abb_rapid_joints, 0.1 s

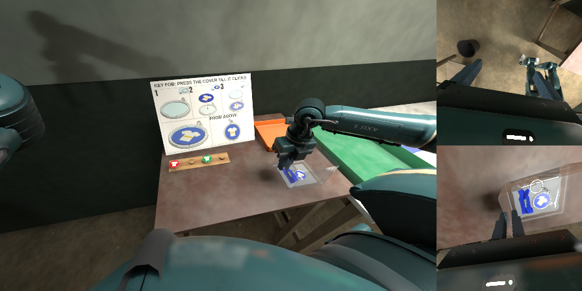R joints 75 85 -81 126 -94 86 -129, 334 -356 69, 0 0 -100, -18 -98 0, 12. L joints 101 -11 65 99 74 115 87, 353 456 301, 0 0 -100, 0 -100 0, 110. Torso joints 385. Base. Head -20 43. Camera 107 -28 469, 69 -25 -68, -34 -94 0
T_ROB_R: MoveAbsJ [74.8,85.2,-81.2,125.7,-94.5,85.7,-129.0], vmax, fine, tool0;
T_ROB_R: g_MoveTo 12.1;
T_ROB_L: MoveAbsJ [101.0,-11.4,64.6,98.7,73.7,114.9,86.6], vmax, fine, tool0;
T_ROB_L: g_MoveTo 110.0;
Set_torso [385.2];
Set_base [0.0,0.0,0.0];
Set_head [-20.0,42.9];

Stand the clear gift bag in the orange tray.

T_ROB_R: g_MoveTo 8.1;
Set_base [0.1,0.0,0.0];
